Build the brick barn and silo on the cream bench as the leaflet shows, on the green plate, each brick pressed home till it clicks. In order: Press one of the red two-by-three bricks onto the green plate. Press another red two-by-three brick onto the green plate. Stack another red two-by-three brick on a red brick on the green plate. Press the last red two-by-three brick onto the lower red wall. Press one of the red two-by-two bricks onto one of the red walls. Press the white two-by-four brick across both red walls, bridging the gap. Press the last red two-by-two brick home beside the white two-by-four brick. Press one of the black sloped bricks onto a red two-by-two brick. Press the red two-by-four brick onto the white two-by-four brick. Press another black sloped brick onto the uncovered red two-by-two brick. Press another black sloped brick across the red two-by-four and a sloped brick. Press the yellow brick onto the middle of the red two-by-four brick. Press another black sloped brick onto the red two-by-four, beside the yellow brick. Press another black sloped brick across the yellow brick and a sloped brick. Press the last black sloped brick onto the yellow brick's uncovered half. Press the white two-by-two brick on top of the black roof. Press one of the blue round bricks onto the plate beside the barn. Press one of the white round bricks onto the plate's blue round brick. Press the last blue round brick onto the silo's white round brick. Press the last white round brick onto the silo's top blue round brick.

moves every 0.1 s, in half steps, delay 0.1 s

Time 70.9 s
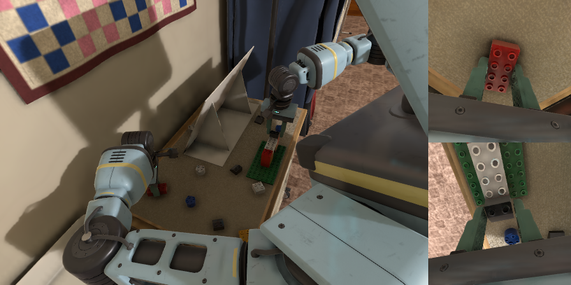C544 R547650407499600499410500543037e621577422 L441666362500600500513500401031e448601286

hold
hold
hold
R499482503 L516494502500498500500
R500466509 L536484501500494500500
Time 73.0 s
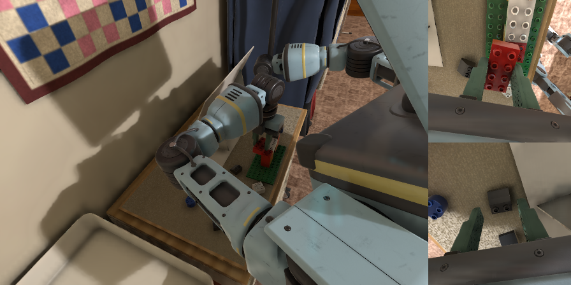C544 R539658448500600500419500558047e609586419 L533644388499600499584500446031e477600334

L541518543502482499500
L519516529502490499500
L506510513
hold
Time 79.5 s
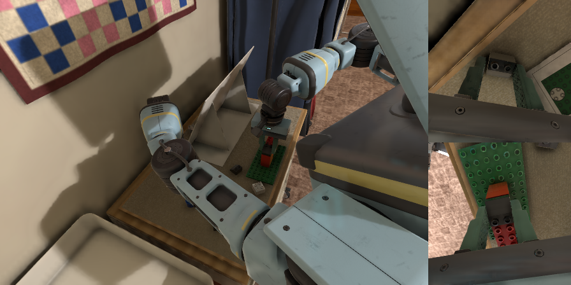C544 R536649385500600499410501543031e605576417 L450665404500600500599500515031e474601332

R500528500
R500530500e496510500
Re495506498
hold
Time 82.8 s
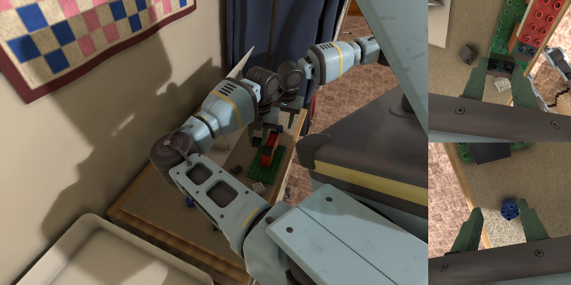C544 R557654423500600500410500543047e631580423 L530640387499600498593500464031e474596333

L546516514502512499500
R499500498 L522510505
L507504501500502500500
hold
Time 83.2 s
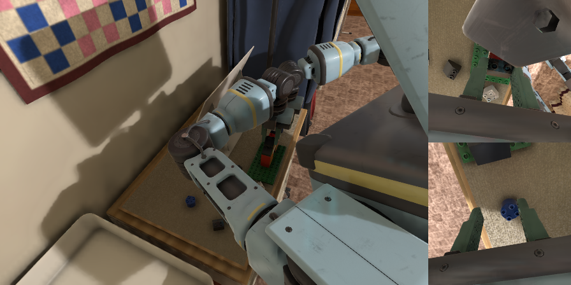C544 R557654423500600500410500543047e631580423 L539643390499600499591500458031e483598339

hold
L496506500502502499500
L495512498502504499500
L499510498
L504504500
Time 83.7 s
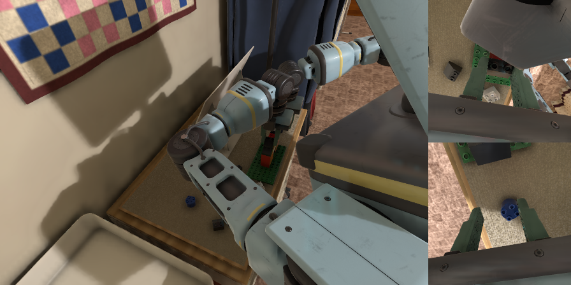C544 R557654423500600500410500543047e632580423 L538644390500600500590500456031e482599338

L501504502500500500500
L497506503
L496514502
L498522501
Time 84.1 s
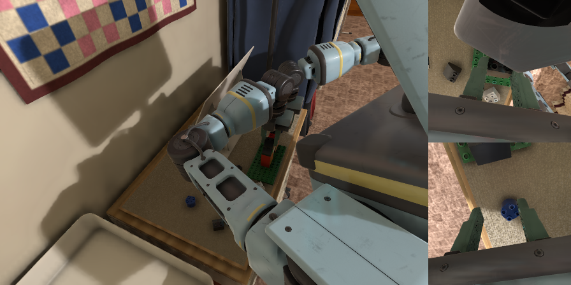C544 R557654423500600500410500543047e632580423 L538644390500600500590500455031e482599338

L498528501
L498530501
L498532501
hold
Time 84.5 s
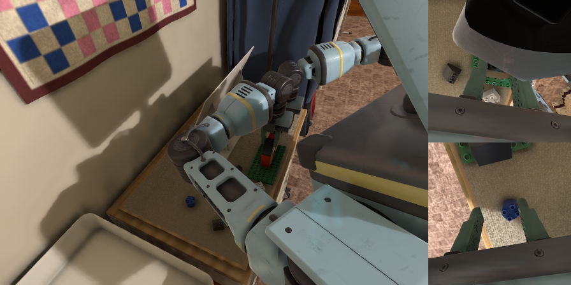C544 R557654423500600500410500543047e631580423 L538645390500600500590500456031e482600338

hold
L498516501
L498504501498500501512e498494501
L498502501
hold
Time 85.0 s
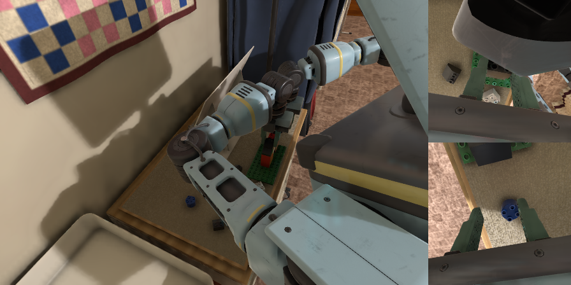C544 R557654423500600500410500543047e631580423 L538645390500600500590500456031e482599338

hold
L501496497
L499484494
L492470488
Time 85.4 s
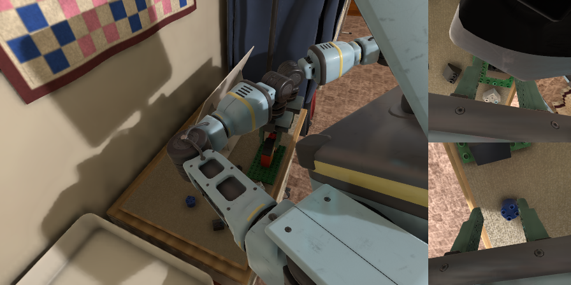C544 R557654423500600500410500543047e632580423 L538645390500600500590500456043e482599338

L474464466
L455468444500500500504e443480457
L431486426e425484435
L418504421e419498418
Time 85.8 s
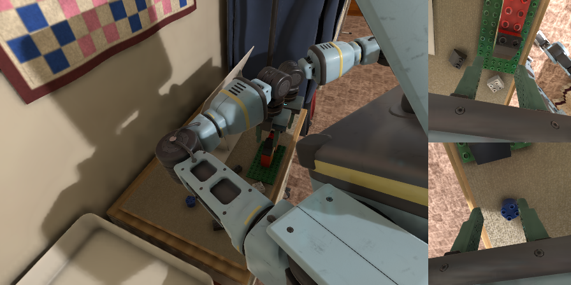C544 R557654423500600500410500543047e632580423 L533638383500600500590500456045e475596334

L420518431e429510416
L432522447
L452522467
L471518485
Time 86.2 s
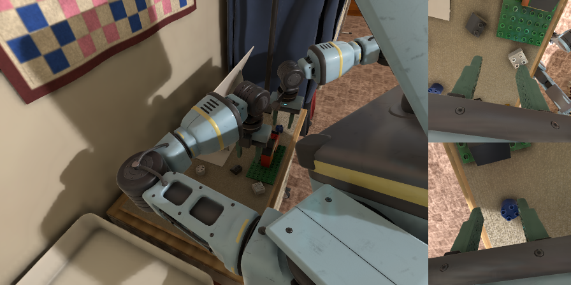C544 R557654423500600500410500543047e632580423 L518640370500600500590500456047e460596317

L487510495
hold
hold
hold
B499496504
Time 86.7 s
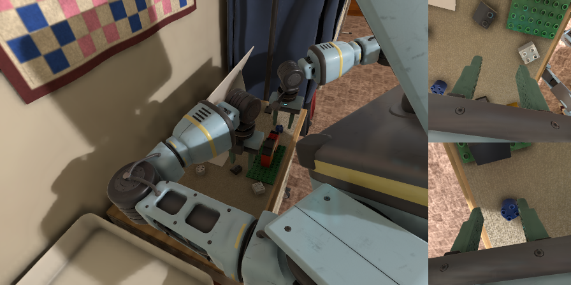C544 R557654423500600500410500543047e632580423 L513643367500600500590500455047e458598313

B496490511
B493483519
B491476526
B490471532
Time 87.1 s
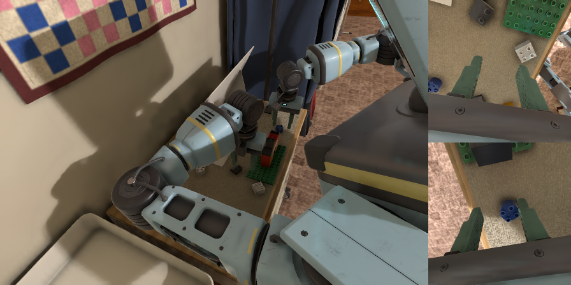C544 R557654423500600500408500540047e631580425 L515643365500600500591500459047e461598310

B489468536
B489466538
B488465539
B488466537
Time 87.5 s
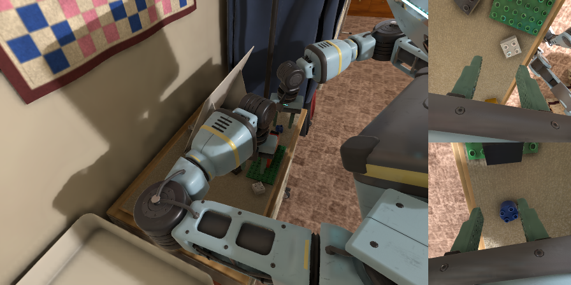C544 R557654422500600500404500529047e631580432 L521643360500600500595500469047e474598301

B489469534
B491474530
B493480524
B495486516
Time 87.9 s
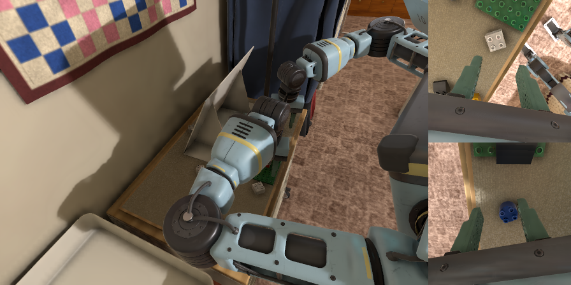C544 R558654422500600500402500521047e630580439 L528643357500600500598500478047e487598292

B497493508
hold
hold
hold
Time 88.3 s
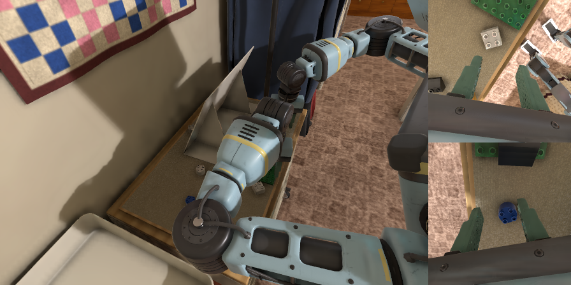C544 R557654422500600500402500518047e629580441 L530643356500600500598500481047e491598290

hold
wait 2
R500500500
hold
hold
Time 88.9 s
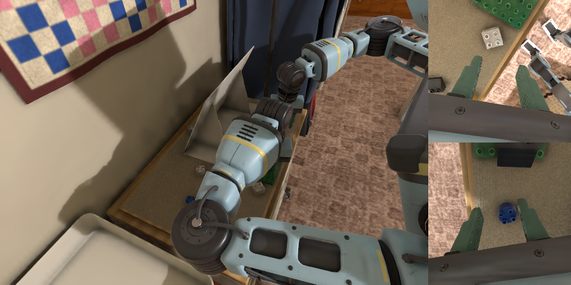C544 R557654422500600500402500518047e629580441 L529643356500600500598500481047e491598290

R498500516 L493502485500498500500
R495500537500502500500 L484508465500494500500
R491506572500510500500 L468522438500486500500
R488512600500518500500 L455538415500478500500
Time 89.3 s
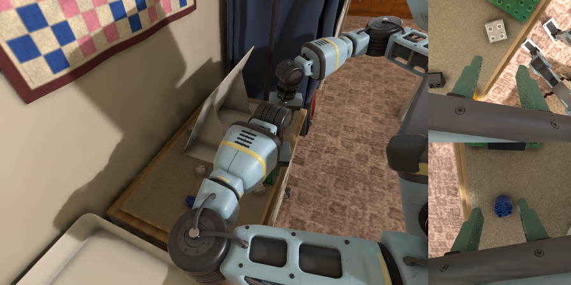C544 R556654427500600500402500519047e630580442 L527644351500600500599500484047e490598286

R485512618500526500500 L448548400500470500500
R485508623500530500500e484508494 L447550397500466500500
R488508611500526500500 L455544406500470500500
R492508594501518502500 L466536419500478500500
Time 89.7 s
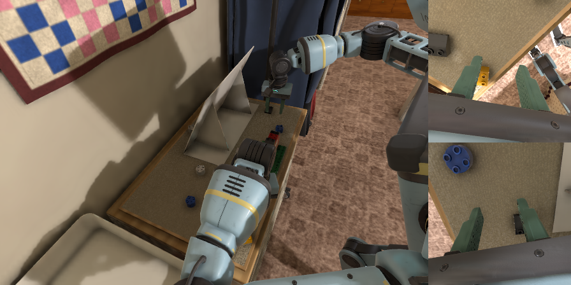C544 R554657453500600499407501538047e629583441 L516654330500600500600500506047e489601261

R494508564501510502500 L478524442500488500500
R496504539503506501500 L488514464
R497502517 L495506485498498501500
R499502507 L498502496
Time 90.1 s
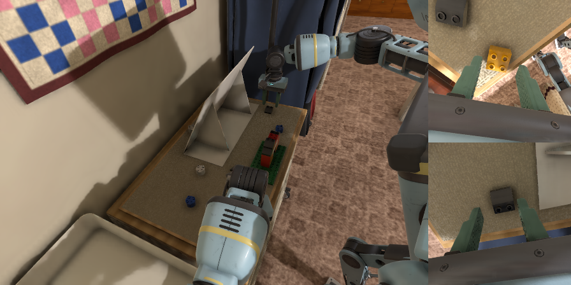C544 R553658465500600500410500544047e624586440 L512659319500600500599500514047e491601245

R499500503500500500500 L500500500500500500500
R500500500 L500500500
hold
hold
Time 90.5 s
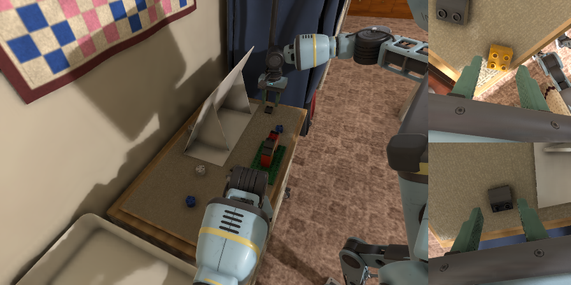C544 R553658465500600500410500544047e624586439 L512659319500600500599500514047e491601245

hold
R497510499 L499510503
R495522498 L499520503
R495532498 L500528500e500504504
R496532500 L500530500
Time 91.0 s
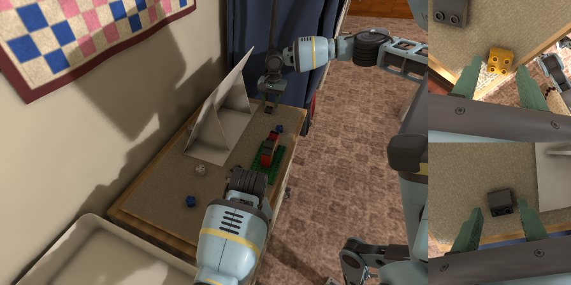C544 R552661465500600500410500544047e623587439 L512662319500600500599500514047e491602245

R500524500 L500524500
R500514500 L500514500
hold
hold
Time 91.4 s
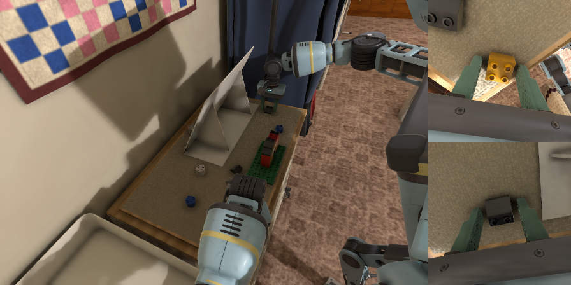C544 R552666465500600500410500544047e622590439 L512666319500600500599500514047e492603245

R500500500500500500460 L500500500500500500460
R501500502500500500460 L500500500500500500460
R501500502500500500460 L500500500500500500460
R500500500500500500469
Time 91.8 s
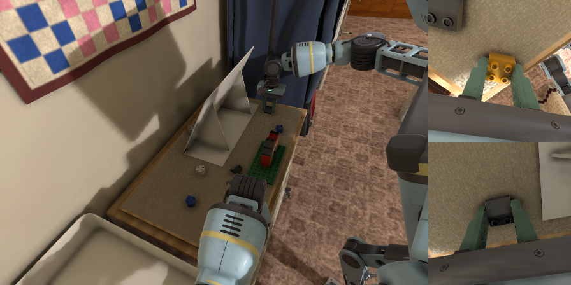C544 R552666465500600500410500544031e622591439 L512666319500600500599500514031e492603245

hold
hold
L506490513500502500500
L513478529500506500500
L524462557500512500500
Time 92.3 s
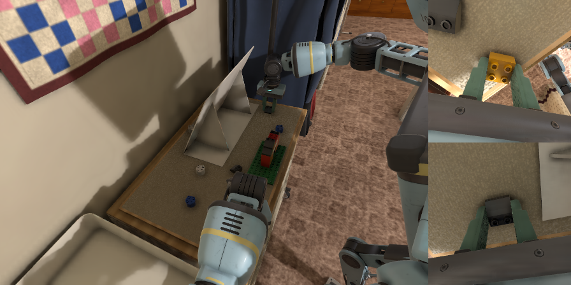C544 R552666465500600500410500544031e622591439 L512665320500600500599500514031e491603246

L536450580500518500500
L543444595500522500500
L543442601500524500500
L545444605500524500500e502478626
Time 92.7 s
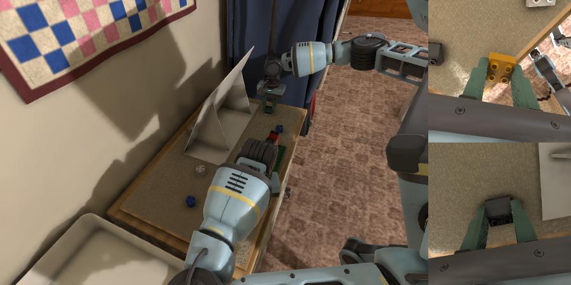C544 R552666465500600500410500544031e622591439 L520654338500600500600500499031e489603265

L546444607500526500500
L546448607500526500500
L545450609502524499500
L541456611500524500500
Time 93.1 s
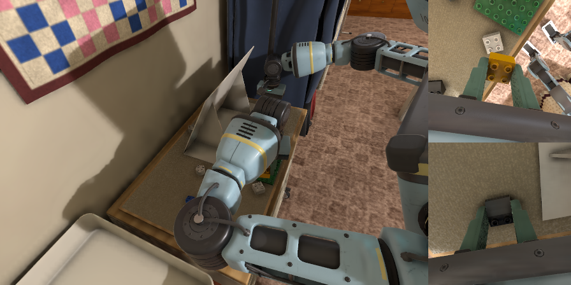C544 R552666465500600500410500544031e622591439 L529643358500600499598500483031e492598292

L540460613500524500500
L538470614502524499500e557468602
L536484613502522499500
L528506597503518501500
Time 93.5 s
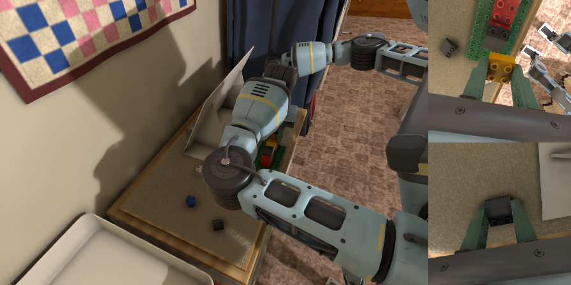C544 R552666465500600500410500544031e622591439 L539635386500600499593499463031e503592316

L519524575503512501500
L507532545503506501500
L502530519
L497518503
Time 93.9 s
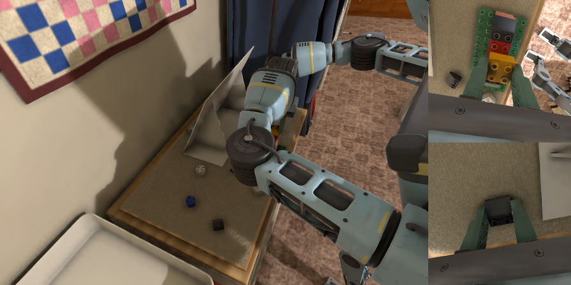C544 R552666465500600500410500544031e622591439 L543639399500600499590500456031e514592328

L498506501500500500500
hold
hold
L494512492
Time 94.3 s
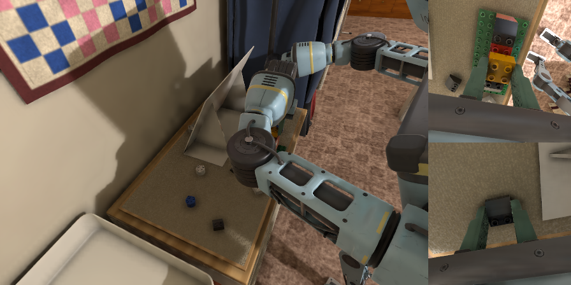C544 R552666465500600500410500544031e622591439 L543640400500600500590500456031e514593329

L492522486
L492522488
L496514495
L499506498
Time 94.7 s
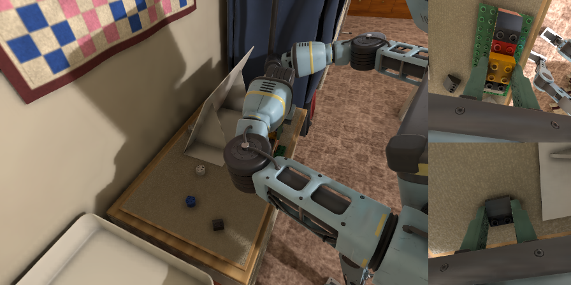C544 R552666465500600500410500544031e622591439 L542644397500600500590500456031e513595327

L500504496
L498504496
L496506500
L496512502
